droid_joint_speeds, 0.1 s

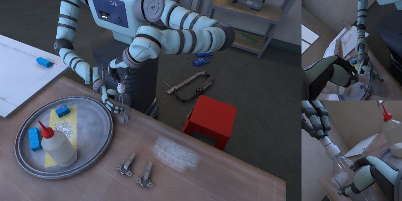R joints 54 4 -59 81 -158 20 -91, 425 270 118, -30 93 -22, 95 30 -1, 56, tips 12 4 105, 18 72 105, 4 74 105. L joints 45 90 -22 117 141 -80 -16, 424 266 242, 1 -1 -100, -25 97 -1, 2, tips 12 -31 104, 20 -48 105, 5 -44 102. Torso joints 195. Camera 791 564 679, -59 -27 -76, -48 88 5

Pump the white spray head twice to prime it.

[-0.01, 0.00, 0.00, 0.01, -0.01, 0.01, 0.00, 0.49, 0.000, 0.000, 0.000, 0.000, 0.000, 0.000, 0.000, 0.000, 0.000, 0.13, 0.05, 0.01, -0.02, 0.13, -0.10, 0.08, 0.92, 0.000, 0.000, 0.000, 0.000, 0.000, 0.000, 0.000, -0.010, 0.011, 0.000]
